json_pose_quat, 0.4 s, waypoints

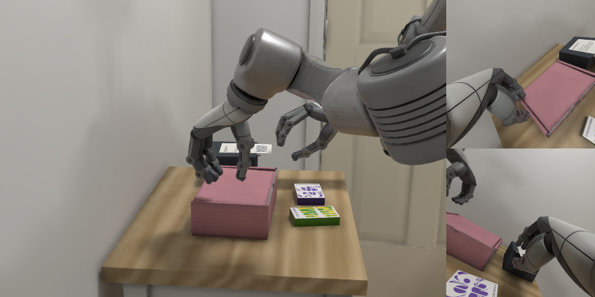R 425 -306 96, 70 -2 -71, 70 -16 69, 27, tips 15 30 134, 25 73 135, 7 74 135, -12 73 131. L 575 -66 124, -16 -14 -98, -87 49 7, 30, tips 15 -27 134, 25 -74 136, 7 -74 135, -11 -74 131. Camera 645 935 449, -6 -96 -27, -100 6 0
{"right": {"position": [0.425, -0.306, 0.096], "rotation": [0.253, 0.708, 0.596, 0.281], "gripper": 0.027, "thumb": [0.015, 0.030, 0.134], "index": [0.025, 0.073, 0.135], "middle": [0.007, 0.074, 0.135], "ring": [-0.012, 0.073, 0.131]}, "left": {"position": [0.575, -0.066, 0.124], "rotation": [0.104, 0.505, -0.857, 0.019], "gripper": 0.030, "thumb": [0.015, -0.027, 0.134], "index": [0.025, -0.074, 0.136], "middle": [0.007, -0.074, 0.135], "ring": [-0.011, -0.074, 0.131]}}

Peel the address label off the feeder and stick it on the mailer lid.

{"right": {"position": [0.426, -0.365, 0.080], "rotation": [0.331, 0.680, 0.589, 0.285], "gripper": 0.028, "thumb": [0.015, 0.029, 0.134], "middle": [0.007, 0.073, 0.135]}, "left": {"position": [0.577, -0.069, 0.130], "rotation": [0.074, 0.444, -0.893, -0.009], "gripper": 0.031, "index": [0.025, -0.073, 0.135], "middle": [0.007, -0.073, 0.135]}}
